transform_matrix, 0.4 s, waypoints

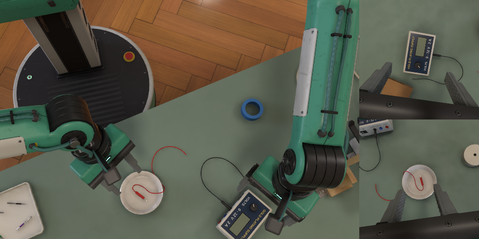R 544 151 130, 35 26 -90, 57 -82 -1, 50. L 659 408 139, 14 -21 -97, -83 -56 0, 94. Camera 693 217 901, -30 9 -95, 24 97 1
right matrix: 0.741 0.570 0.355 0.544 0.507 -0.821 0.261 0.151 0.440 -0.013 -0.898 0.130; gripper: 0.050
left matrix: 0.543 -0.827 0.142 0.659 -0.801 -0.562 -0.206 0.408 0.250 -0.002 -0.968 0.139; gripper: 0.094

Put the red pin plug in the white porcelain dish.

done
